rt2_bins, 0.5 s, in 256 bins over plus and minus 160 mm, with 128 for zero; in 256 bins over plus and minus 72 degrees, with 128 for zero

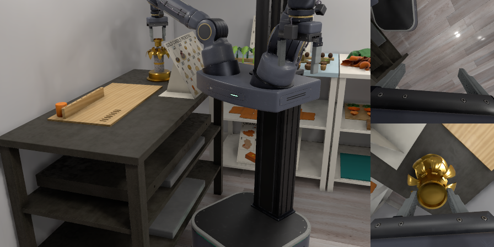R -35 -769 231, 0 -1 -100, 97 -23 1, 59. L 310 438 329, 0 0 -100, 9 100 0, 110. Base. Camera 1226 1123 581, -57 -74 -35, -79 61 -3

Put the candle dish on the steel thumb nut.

0 128 128 124 128 128 128 136 128 128 128 128 128 128 0 128 128 128
